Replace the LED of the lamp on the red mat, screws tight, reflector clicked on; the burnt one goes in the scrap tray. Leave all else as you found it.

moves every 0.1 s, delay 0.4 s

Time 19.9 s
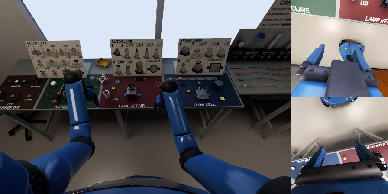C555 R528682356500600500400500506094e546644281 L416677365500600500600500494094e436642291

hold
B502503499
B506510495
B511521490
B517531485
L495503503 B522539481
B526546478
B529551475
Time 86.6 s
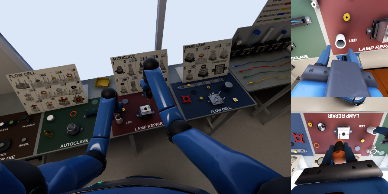C555 R506668376500600500414501450032e533628303 L454700358500600500599500488056e449647279

R500502499499440500500
R500502498500441500500
R501502498500441500500
R501502499499440500500
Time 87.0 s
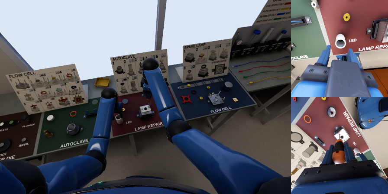C555 R506668376501600501486501401032e533628303 L454700358500600500599500488056e449647279

R501502499499440500500
R502502499500441500500
R502501499500445500500
R501497500
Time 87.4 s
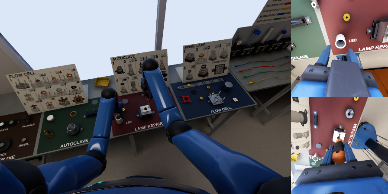C555 R506668376501600501568500427032e533628302 L454700358500600500599500488056e449647279

R500494500500500500500
R500494500500529500500
R499497500500549500500
R499498500500557500500
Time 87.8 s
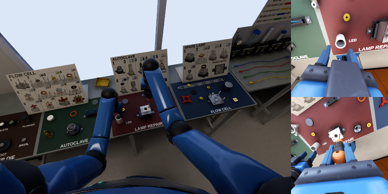C555 R506668375500600501600500505032e533629302 L454700358500600500599500488056e449647279

R499499500500558500500
R499499501500558500500
R500499501500558500500
R500500501500559500500
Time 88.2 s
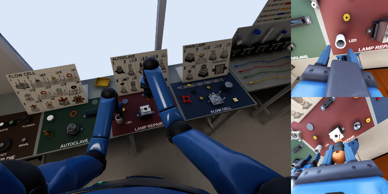C555 R506666375500600500596500471032e533628302 L454700358500600500599500488056e449647279

R500500501500559500500
R500499501500558500500
R501499501500558500500
R501499501500559500500
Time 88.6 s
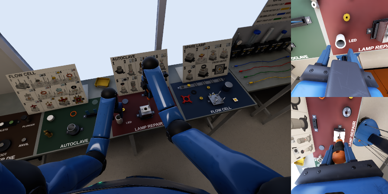C555 R506666376500600500538500407032e533628303 L454700358500600500599500488056e449647279

R501499500500559500500
R501499500500559500500
R502500500500559500500
R502499500500559500500
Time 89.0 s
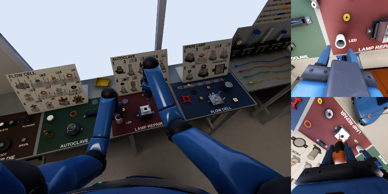C555 R506666376500600500451500413032e533627303 L454700358500600500599500488056e449647279

R501499499500558500500
R500499499501558500500
R501500498501559500500
R501500498500559500500
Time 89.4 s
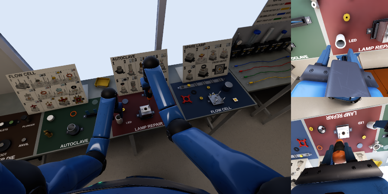C555 R507666376500600500401500484032e533627304 L454700358500600500599500488056e449647279

R500500498500554500500
R500499499500533500500
R500499500500512500500
hold
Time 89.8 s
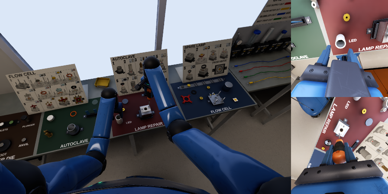C555 R507666376500600501426500567032e533628303 L454700358500600500599500488056e449647279

hold
R500500499500520500500
R500501499500537500500
R500505499500527500500
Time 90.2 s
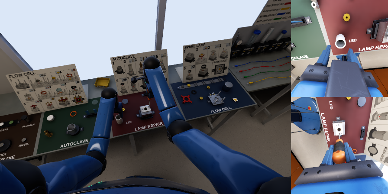C555 R507666376500600500470500595032e533628303 L454700358500600500599500488056e449647279

R500508499500505500500
R500506500500476500500
R500504501500453500500
R500503501500443500500
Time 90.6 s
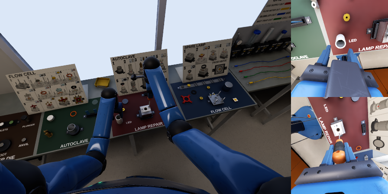C555 R507666376500600500498500600032e533628303 L454700358500600500599500488056e449647279

R500503501500441500500
R499503501500440501500
R499503501500440500500
R499503500500440500500
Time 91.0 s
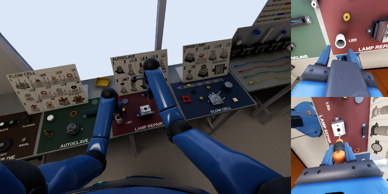C555 R507668376500600500470500595032e533628303 L454700359500600501599500488056e449647279

R499503500500440501500
R499503500500440500500
R498503500500441500500
R499503499499441500500
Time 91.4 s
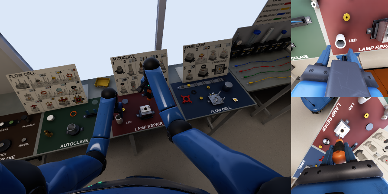C555 R507668376500600500407500536032e533628303 L454700358500600500599500488056e449647279

R499503499499440500500
R499503499499440501500
R500503498500440501500
R500503498500440500500
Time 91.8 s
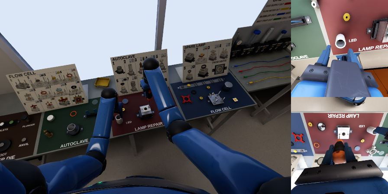C555 R506668377500600501414501450032e533628303 L454700359500600500599500488056e449647279

R500503498500441500500
R500503499499441500500
R501503499499440500500
R501503499499440500500
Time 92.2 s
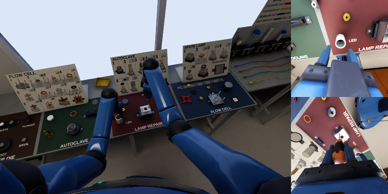C555 R506668376500600501486501401032e533628303 L454700358500600500599500488056e449647279

R501503499500440500500
R502503499500441500500
R502502499500446500500
R501498499500470500500
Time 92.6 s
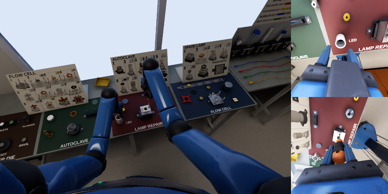C555 R506668376500600500569500427032e533628303 L454700359500600500599500488056e449647279

R500494500500500500500
R500494500499529500500
R500496500499549500500
R499499500500556500500
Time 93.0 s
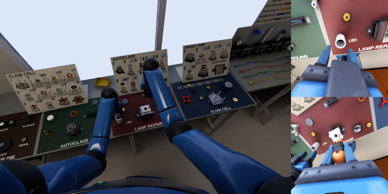C555 R506668375500600500600500505032e533628303 L454700359500600500599500488056e449647279

R499499500500558500500
R499499500500559500500
R500499501500559499500
R500500501500558499500
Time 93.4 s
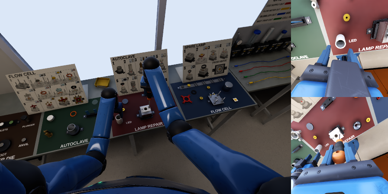C555 R507666375500600499596500471032e533628303 L454700358500600500599500488056e449647278

R500500501500558500500
R500499501500559500500
R501499501500559500500
R501499500500559500500
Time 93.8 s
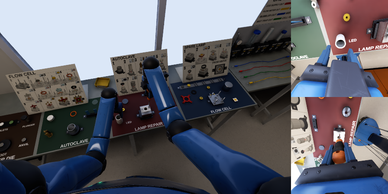C555 R506666375500600500537500407032e533628303 L454700358500600500599500488056e449647279

R501499500500559500500
R501499500500558500500
R501500500500558500500
R501500500500559500500
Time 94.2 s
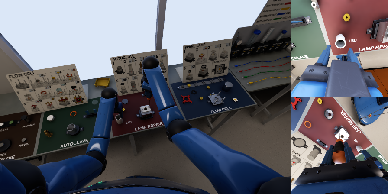C555 R506666376500600500451500413032e533627303 L454700358500600500599500488056e449647279

R501499499500559500500
R501499499500558500500
R501500499500558500500
R500500499500559500500
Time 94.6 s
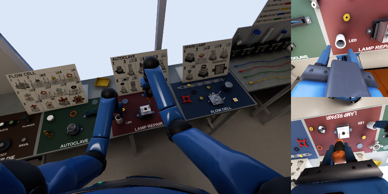C555 R507666376500600500401500484032e533627303 L454700358500600500599500488056e449647279

R500499499500555500500
R500499499500534500500
hold
hold
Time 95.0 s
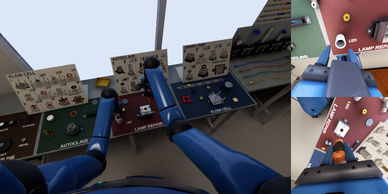C555 R507666376500600500426500567032e533628303 L454700358500600500599500488056e449647279

R500499499500500500500
hold
R500500500500504500500
R500500500500521500500
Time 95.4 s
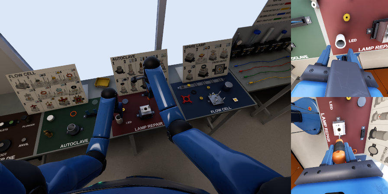C555 R507666376500600500470500595032e534628303 L454700358500600500599500488056e449647279

R501500499501535500500
R501504499501526500500
R500508499500505500500
R500506500500476500500
R500504501500453499500
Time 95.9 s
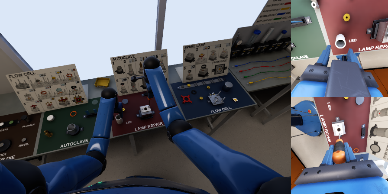C555 R507666376500600500484500599032e534628303 L454700358500600500599500488056e449647279

R500503502500443499500
R500503502500440500500
R500503501500440500500
R499503501500441500500
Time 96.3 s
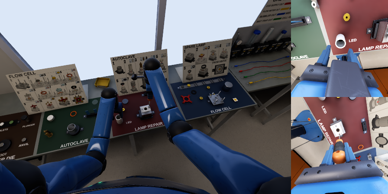C555 R507668376500600500490499600032e534628303 L454700359500600500599500488056e449647279

R499503501500440500500
R499503500500440500500
R499503500500440500500
R498503500500440500500
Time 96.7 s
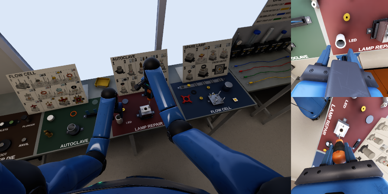C555 R507668376500600500417500556032e534628303 L454700358500600500599500488056e449647279

R499503499500440500500
R499503499500440500500
R499503499500441500500
R499503499500441500500
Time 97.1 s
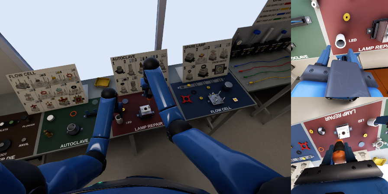C555 R507668377500600500405500470032e533628304 L454700359500600500599500488056e449647279

R500503499500440500500
R500503498500440500500
R500503498500440500500
R501503499499440500500
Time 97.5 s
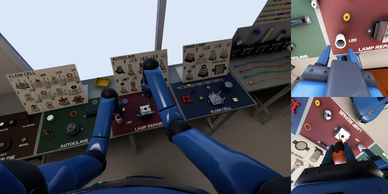C555 R506668376500600501464501407032e533628303 L454700359500600500599500488056e449647279

R501502499499440500500
R502502499500441500500
R502502499500441500500
R502502499500446500500
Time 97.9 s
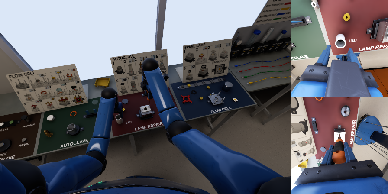C555 R506668376501600501550501414032e533628303 L454700358500600500599500488056e449647279

R501498499500470500500
R500494500500499500500
R500494500499527500500
R499496500499546500500
